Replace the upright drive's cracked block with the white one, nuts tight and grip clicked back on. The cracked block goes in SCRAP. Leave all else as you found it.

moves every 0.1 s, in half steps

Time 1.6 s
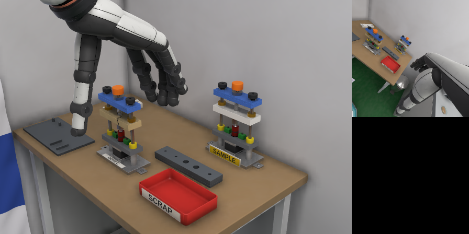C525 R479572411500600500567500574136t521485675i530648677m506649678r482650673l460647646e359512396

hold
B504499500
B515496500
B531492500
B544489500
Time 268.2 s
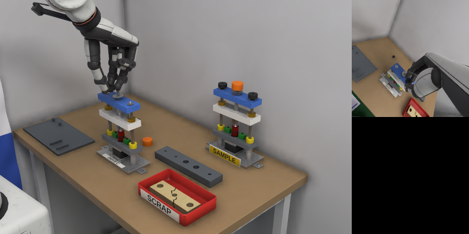C525 R459601515500600500551500586014t521550676i534585677m509585677r485561579l469559572e390498407

R508494498500470500500
R508496498500466500500
R509496500500462500500
R511494501502458501500
R513492501501454503500
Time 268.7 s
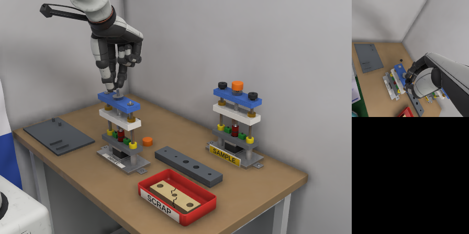C525 R461599515501600500521500598014t521550676i534585677m509585677r485561579l469559572e393497413

R516492500499448502500
R516494500500440500500
R516494500499432502500
R520492502499424502500
R522492501499418502500
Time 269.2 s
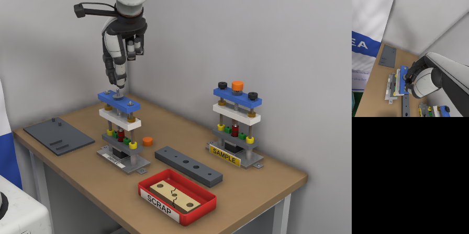C525 R466597516501600500463500593014t521550676i534585677m509585677r485561579l469559572e408497426

R522492501499414502500
R521496500498414503500
R519504499496420503500
R519514499495430502500
R513524498495446502500
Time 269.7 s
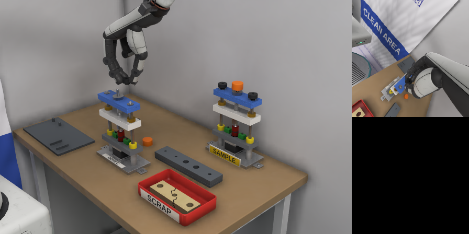C525 R471597516500600502409500542014t521550676i534585677m509585677r485561579l469559572e428504443

R507536499497466501500
R502532497497484501500
R499516497
hold
R499498497
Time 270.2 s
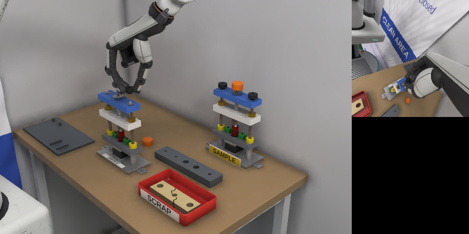C525 R472603516500600500404500527014t521550675i534585677m509585677r485561579l469559572e432508448

hold
R500506496
R501522494
R499530493
R498526495
R499514497
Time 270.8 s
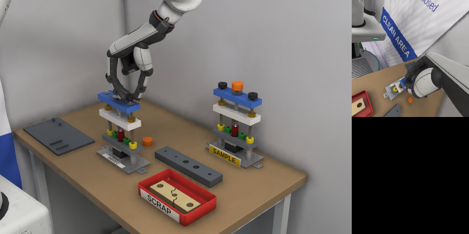C525 R473607516499600500404500527014t521550675i534585677m509585677r485561579l469559572e433509448

hold
hold
hold
R499500497
R499502497
